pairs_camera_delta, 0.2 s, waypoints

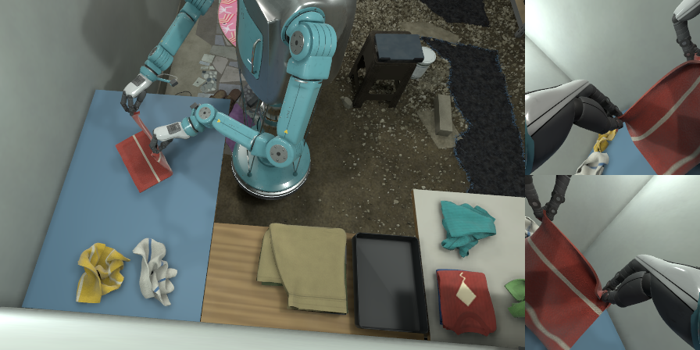R -484 -236 1236, -38 73 58, -52 35 -78, 0, tips 15 39 125, 22 50 126, 3 46 125. L -362 -93 1148, -53 53 66, 75 -6 65, 0, tips 14 -37 125, 22 -51 126, 4 -47 125. Base. Camera 1213, 2 -40 -92

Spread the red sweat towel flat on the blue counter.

R: position x=+14 y=-2 z=+19 rotation rx=+0.5 ry=+0.3 rz=+0.4 thumb thumb_x=+4 thumb_y=+33 thumb_z=-16 index index_x=-4 index_y=-22 index_z=-11 middle middle_x=+3 middle_y=-9 middle_z=-6 | L: position x=+15 y=-3 z=+21 thumb thumb_x=+5 thumb_y=-34 thumb_z=-16 index index_x=-4 index_y=+23 index_z=-12 middle middle_x=+1 middle_y=+8 middle_z=-5 | base forward=+0 left=+0 turn_left=+0.0
